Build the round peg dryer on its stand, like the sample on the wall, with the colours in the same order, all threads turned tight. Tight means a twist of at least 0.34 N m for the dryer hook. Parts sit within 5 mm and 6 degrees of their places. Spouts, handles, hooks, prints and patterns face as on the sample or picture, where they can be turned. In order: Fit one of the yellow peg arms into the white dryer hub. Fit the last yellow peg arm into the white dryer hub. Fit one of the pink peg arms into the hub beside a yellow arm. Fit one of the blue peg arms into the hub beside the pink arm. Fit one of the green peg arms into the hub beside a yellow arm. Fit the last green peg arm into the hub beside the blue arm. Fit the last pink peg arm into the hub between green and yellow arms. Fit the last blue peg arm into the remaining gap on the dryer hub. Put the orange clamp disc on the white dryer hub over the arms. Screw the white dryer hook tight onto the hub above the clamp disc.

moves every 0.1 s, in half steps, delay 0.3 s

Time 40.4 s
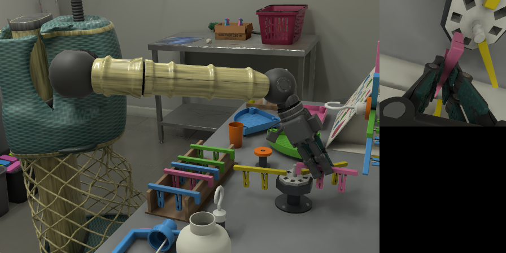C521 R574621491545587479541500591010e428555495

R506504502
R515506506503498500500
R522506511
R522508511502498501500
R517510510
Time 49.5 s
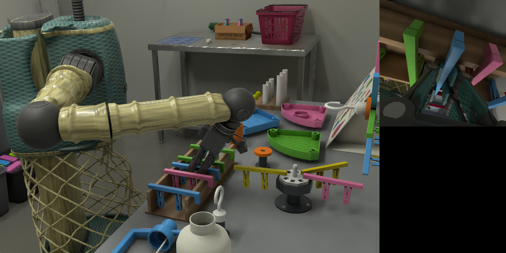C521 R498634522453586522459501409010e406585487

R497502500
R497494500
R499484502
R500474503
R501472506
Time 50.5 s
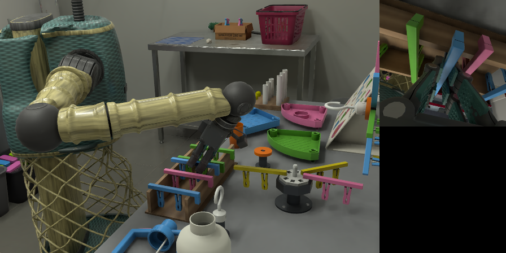C521 R498629521453586522459500409010e406584487

R530420483498464499500
R545446476497448500500
R557472470499438502500
R565488466500432500500
R566496461498428499500e559440534
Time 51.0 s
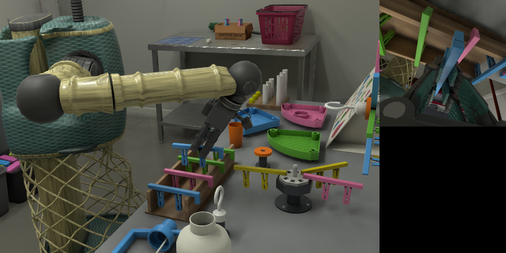C521 R501615518451586515473501404010e411562490

R566500454498426499500e554422545
R567502450500426497500e545436540
R568504448500426497500
R566504447501426498500
R568506445500426500500
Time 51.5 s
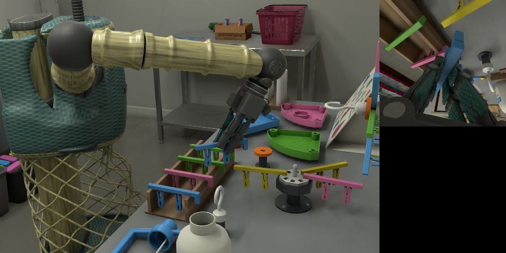C521 R518611510451585482535501406010e430537502

R568506451500426500500
R570500459498426499500e494520488
R568496461500424497500e485532479
R568498461500424497500e481536476
R568500461500426497500
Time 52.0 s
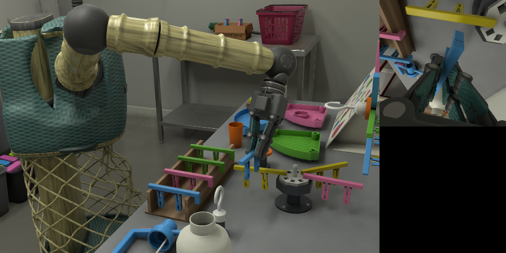C521 R537612497473586456586502449010e437533506

R567506460498426499500
R559520461500434500500
R539542471501456498500
R518554486500478497500
R505544496500492497500
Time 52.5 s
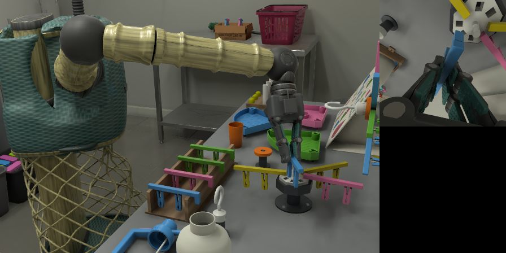C521 R556611488507586449599501516010e434539502

R499526502
hold
hold
hold
hold
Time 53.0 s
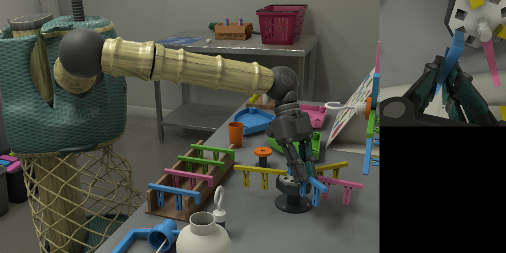C521 R562622483518586452593500536010e434545500

hold
hold
R499500504
R499500504
hold
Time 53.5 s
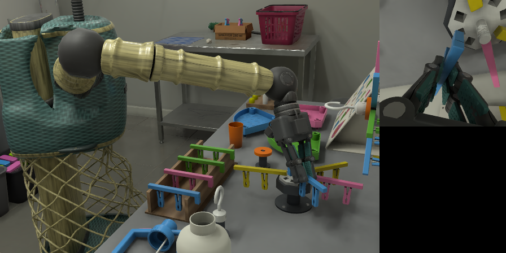C521 R562622483519586452593500536010e434545500

hold
hold
R508504493
R516502495
R524500495502498501500
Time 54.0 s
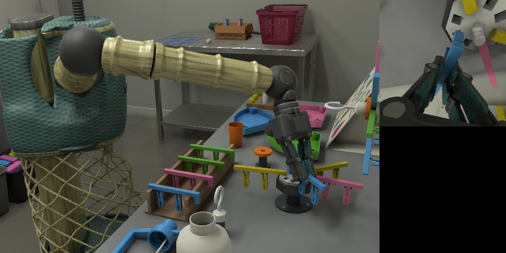C521 R562621485519586452593500536010e434545500

R526500495
R523506499
R514514501
R506518502
R502520501
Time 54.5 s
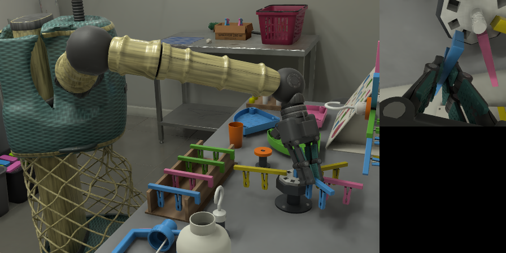C521 R566623482518587453593500537010e439544502

R499522502
R500526497
R499524494
R498518496
R500510497
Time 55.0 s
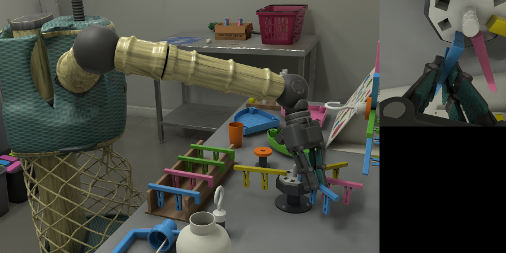C521 R568628482518586453593500537010e442545503

hold
hold
R500504497498500499511
hold
hold
hold
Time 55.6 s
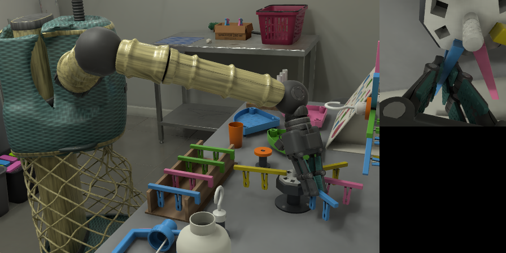C521 R568631482518587454593500537010e442546503

R499488504
R500478507
R497458510500500500500
R495436514502502501500
R484424525508516503508
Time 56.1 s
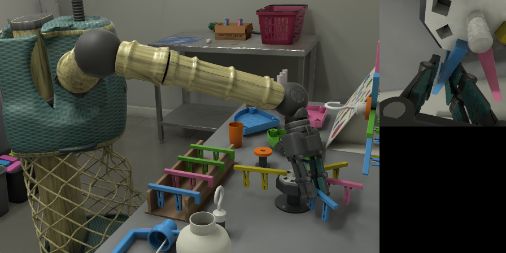C521 R568632481519586453593500537022e442546503

R468430543518538506500
R457450558528556506500
R451476563535566503500
R448496564536570499500
R448504561536570495500
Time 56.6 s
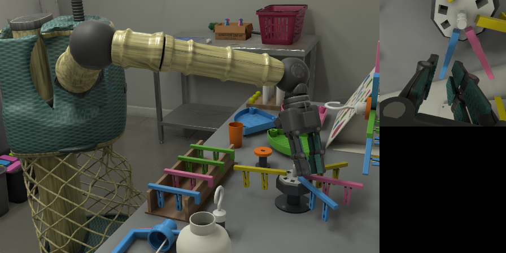C521 R565617486511590457597499524030e440540504

R448508556538570488500
R448508556538572486500
R449506562536572482500
R453502567531570478500
R455500564526566475500
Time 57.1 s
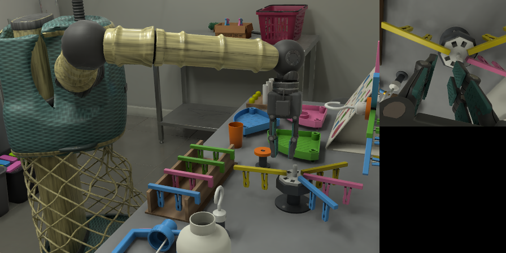C521 R551613503497599487593498463030e433543501

R462498559521560475500
R465500554518554476500
R469502552512550477500
R469504549509548477500e459648492
R467502548508548476500e456626500
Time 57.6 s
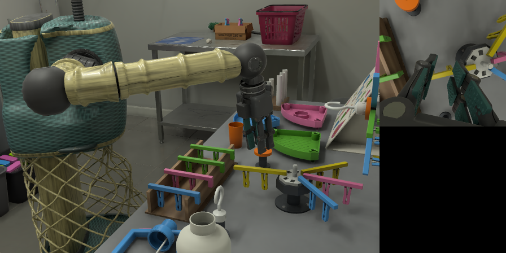C521 R539613518517598510553499415030e411567489

R455508554505552474500e451610506
R446510567503556470500e446600510
R439518576500554470500e453588513
R437522578498548476500e469568512
R442526572497540480500e471532506
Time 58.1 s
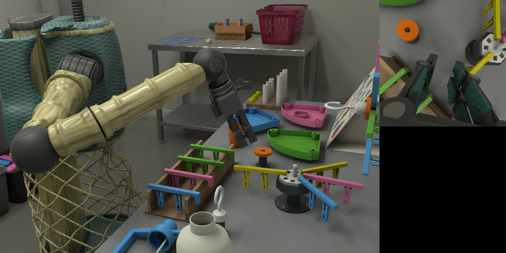C521 R529614530543590503509499400030e399601487

R449526562497532483500e474502501
R460522545498522489500
R477516525499514494500
R491512508501508498500
hold
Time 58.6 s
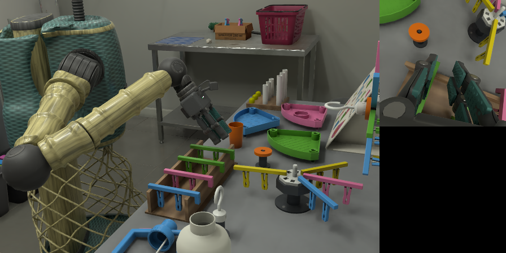C521 R513620550559578480468500405030e391612489

hold
hold
R502506501
R503516500
R504530501
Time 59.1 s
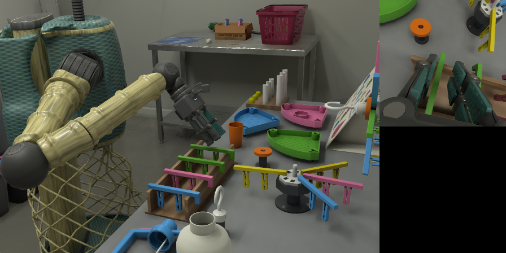C521 R510622553559577475461501408030e391611489

R506542502498502499500
R504544501
R502542501
R499530502
R499520502
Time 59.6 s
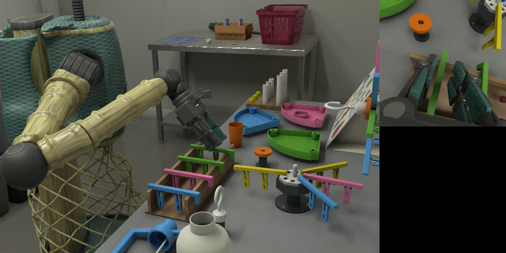C521 R511628553559577475461500408030e390612489

R500510500
R502504501
hold
R500500503499500502471
hold
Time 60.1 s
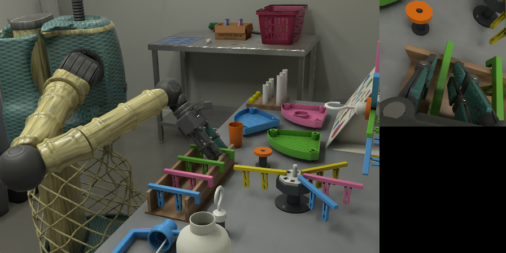C521 R511636553559576474460500408030e388614489

R500500500
hold
hold
hold
hold
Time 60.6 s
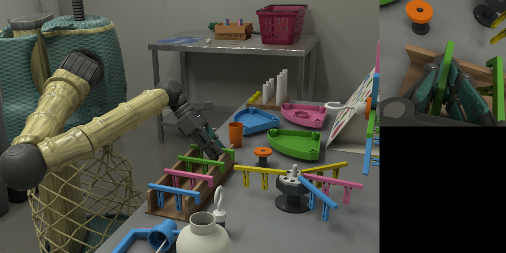C521 R511636553559577474460499408011e389613489

hold
hold
R500500500
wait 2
R500488500
R500474500
R500452500
R503432500500502500500
R519414491500514500500
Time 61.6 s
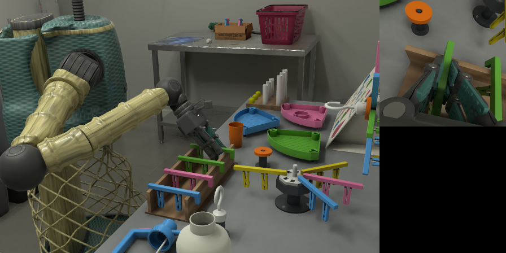C521 R511635553559577474460500408010e389613489

R535410479500528500500
R551436471500542500500
R561468465500548500500
R566484462498552499500e589366514
R567494463498552499500e592382523
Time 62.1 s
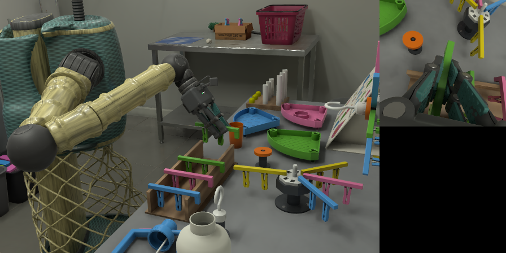C521 R516615550555577467448500415010e398599487

R567498463498552499500e591386532
R567496460498554499500e594394542
R576496454500562500500
R587498450500570500500
R594498447500572497500
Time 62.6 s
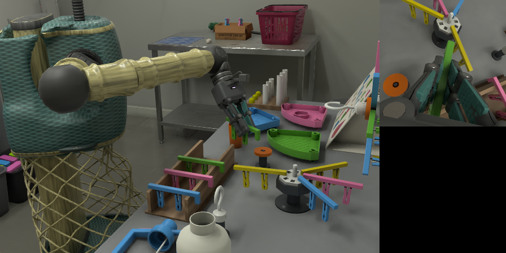C521 R534613539533577444414500449010e421564491

R595498446500574497500
R592500446498574499500
R583510452498566499500
R555532469498544499500e578506553
R525550483498520499500e543514526
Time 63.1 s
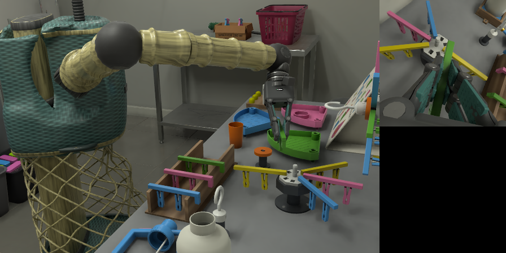C521 R561613524487577437402499520010e460543513

R505546494
R498530499501500498500
R499514502
hold
hold
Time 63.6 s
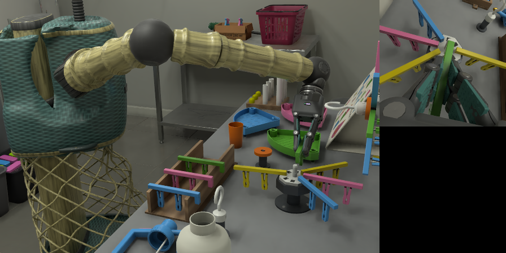C521 R569622520474576441409500540010e472545521

hold
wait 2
R498498499
hold
hold
R499498502
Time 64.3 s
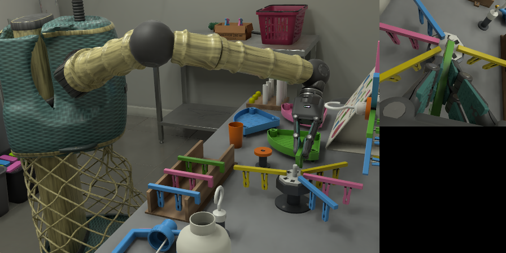C521 R569623520474577441408500540010e472546521

hold
R499500502
R499508504
R499516504499500502500
R500518503
R500518503
R499520502
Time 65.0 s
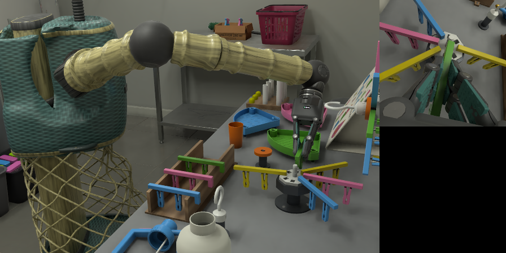C521 R569625520474577441408500540010e472546521

R499522502
R499520502
R500520500
R500516500
R499512502
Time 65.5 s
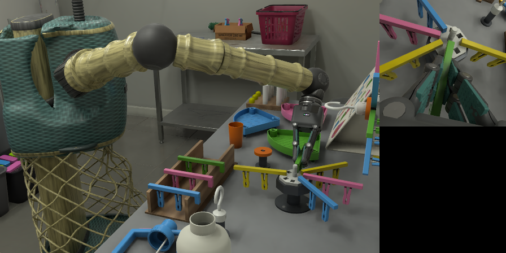C521 R569630520473576441409499540010e474548521

hold
hold
R500500500501500498511
hold
R499498502500500500500
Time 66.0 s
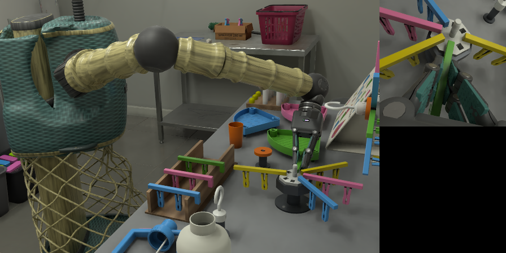C521 R569634520473576441409499540010e474549521

hold
R500498503
R500492503
R500484503
R501464506
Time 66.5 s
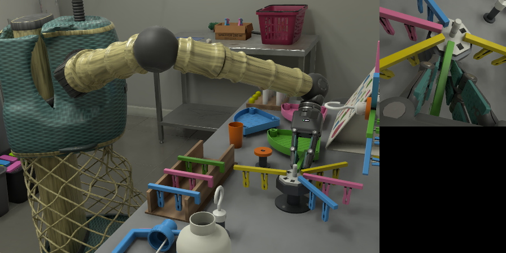C521 R569634520474576441409499540022e474550521

R502442511498498499509
R484434515498482499500
R453440517497460500500
R425460514496442502500
R412482512496432502500
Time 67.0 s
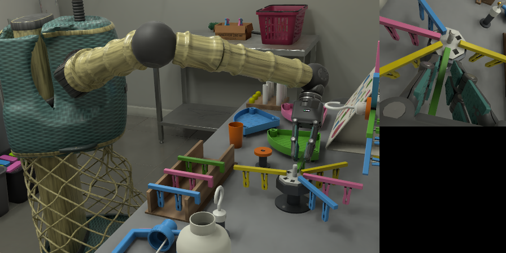C521 R569625522475576440408500538028e473546521

R414500512496432502500
R422504512496438502500e372564421
R429502512497444500500e378582430
R437502511497450500500
R446502510497458500500
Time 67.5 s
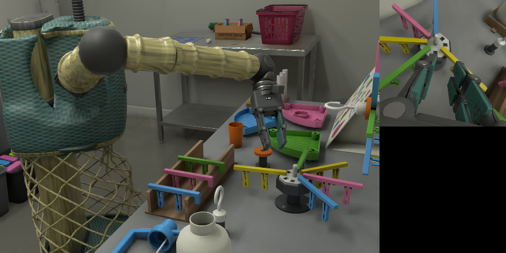C521 R549617525512574434401500483031e444546504

R450502510497462500500
R451502509497462500500
R450504510498464499500
R450506510498466499500
R451506509498468499500e420634503
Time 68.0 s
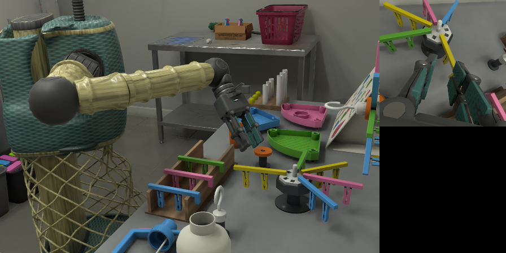C521 R533617527540572443418500443031e415571489

R444508508498468499500e412618512
R427514511498466499500e390606521
R418516514498466499500e381594529
R420518513498470499500e391586536
R436516512500478500500
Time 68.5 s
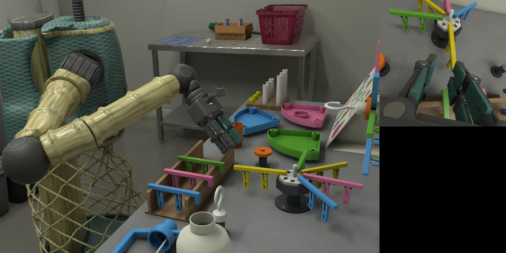C521 R518619530557570458441500419031e392608488

R457514511500486500500
R475508507500492500500
R490504503
hold
hold
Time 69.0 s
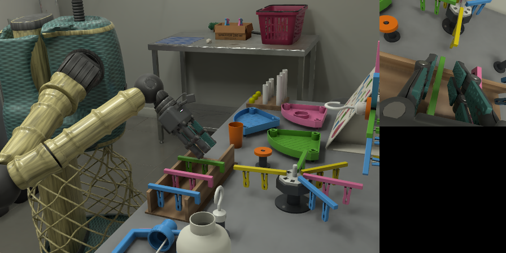C521 R501623533566569471460500408030e365631497

hold
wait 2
R500500503
hold
R502500501
hold
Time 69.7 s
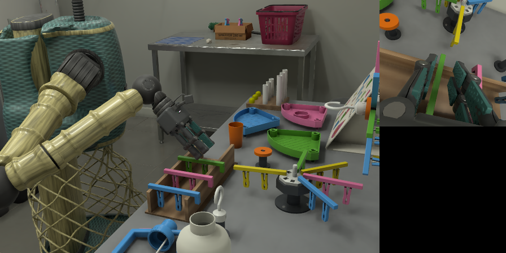C521 R501623533566569471460500408031e365631497

hold
R503510500
R507522500
R510538497
R510548497
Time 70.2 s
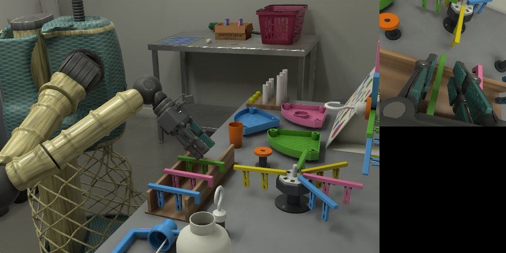C521 R501624533566569471460500408031e365631497

R506544499
R502530501
R500514503
R500506503
hold
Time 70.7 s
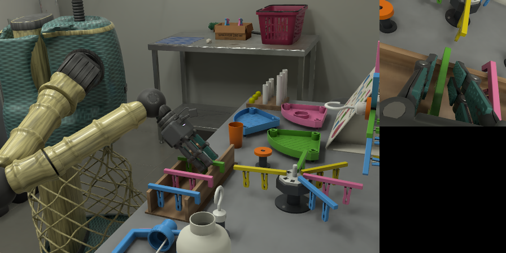C521 R503634532566569471460500408031e363632498

R499500502
R500498500499500502469
hold
R500498503500500500500
R499500502
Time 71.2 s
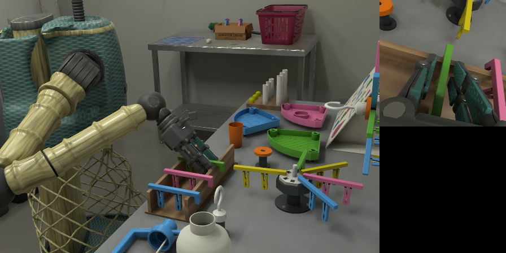C521 R503636532566569471460500408031e362632499

hold
hold
hold
R502488501
R502474501
R500450500
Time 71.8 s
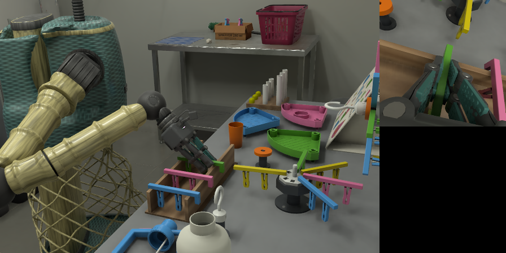C521 R503635532566570471460500408010e362632499

R501430498500498500500
R515414486500486500500
R535412469500470500500
R555440449500452500500e518494496
R570472435500438500500e517500497
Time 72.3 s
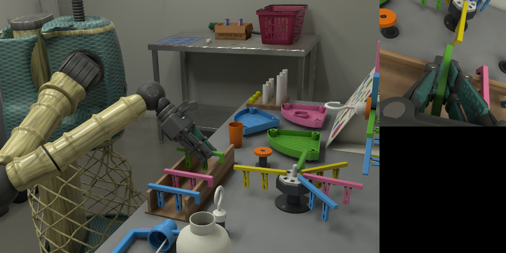C521 R503626532566569472461500408010e365630497

R576490427500432500500e523492492
R576498427500432500500
R575502429498432499500
R574504430498432499500
R570504432500436500500
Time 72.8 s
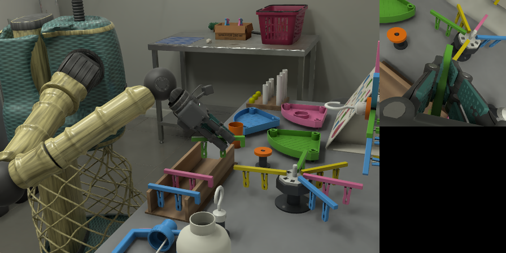C521 R518612518571570504505500400010e372626494

R561500441500444500500
R554498450498450499500
R548498458498454499500
R543498465497458500500
R538500469497460500500
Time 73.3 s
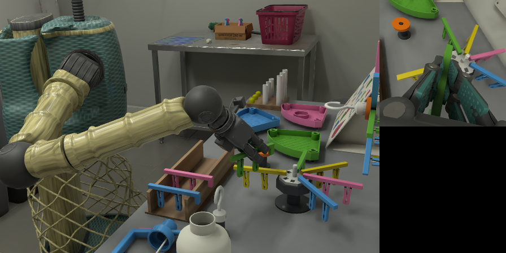C521 R537613499557569544561501421010e390607488

R536500472497462500500
R533506479498468499500e602402523
R522528494497480500500
R509544504497490500500
R498540509
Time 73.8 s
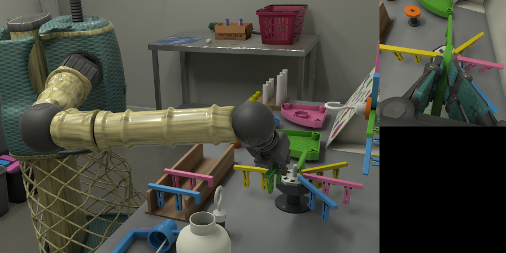C521 R549614486535569563587501451010e413578488

R496526509
R495514506
hold
hold
hold
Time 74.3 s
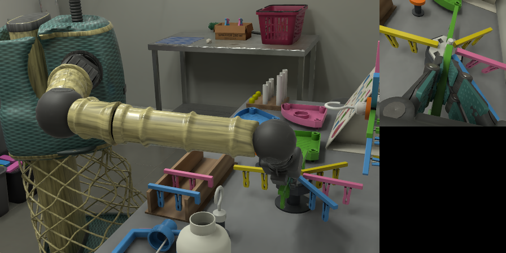C521 R553623484529569566592500460010e421571490

hold
hold
R492506507
R492506507500500500500
hold
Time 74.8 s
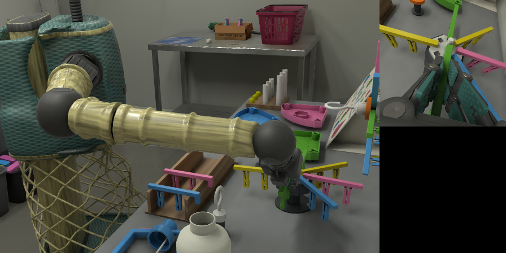C521 R553623484529569566591500459010e421571490

hold
hold
R497500500502500501500
R497498498504498501500
R498506499
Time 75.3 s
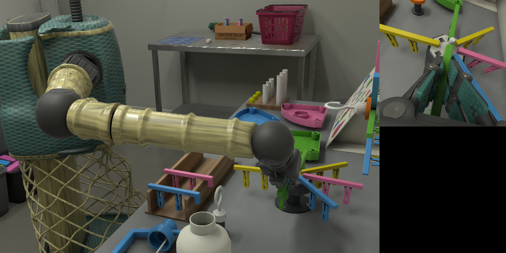C521 R553624484530569566591499459010e420572490

R498516503502500501500
R496522505
R495522504
R495524504
R495528504
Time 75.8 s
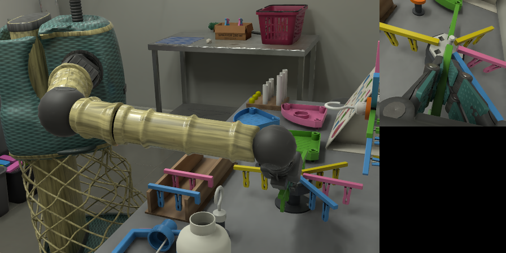C521 R553625483529568567592500460010e422572490

R495522504
R495516504
hold
hold
hold
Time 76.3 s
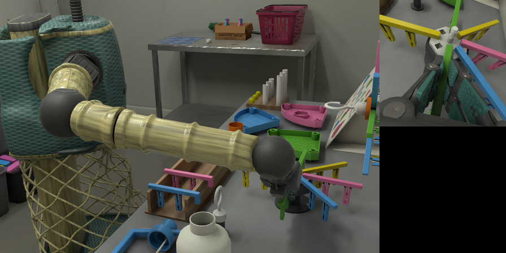C521 R553630484530568567591500459010e422573490

R495504504500498503511
hold
hold
hold
R496494502
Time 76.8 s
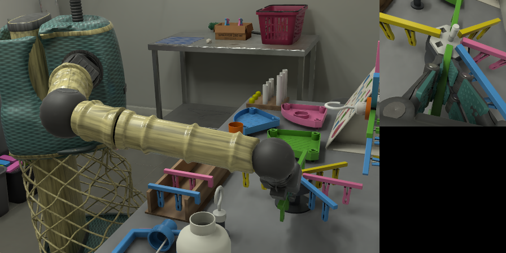C521 R553631484529568567592500460015e423573490

R494484501
R493468500500500500500
R491448498498502499500
R483444503498510499508
R468456516500524500500
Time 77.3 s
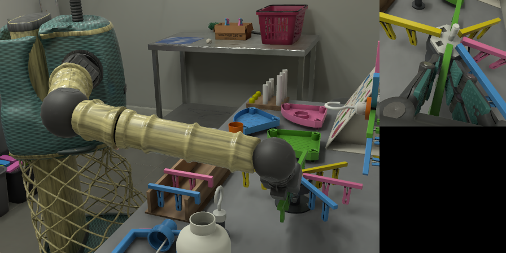C521 R553630483529568568592501460022e423573490

R456470522500534500500
R454482526502540501500
R455496531502544501500e414606496
R452504534500546503500e413588503
R443500537499552502500
